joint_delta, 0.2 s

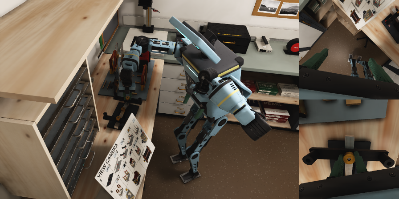R joints 113 33 -106 91 95 -78 167, 521 -179 93, 0 0 -100, -94 35 0, 28. L joints 144 68 -83 132 115 -105 67, 317 289 353, 26 0 -97, 0 -100 0, 110. Torso joints 477. Base. Camera 853 962 1175, -30 -67 -68, -93 37 3

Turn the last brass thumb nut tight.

R500499500500500500501510 B500500500
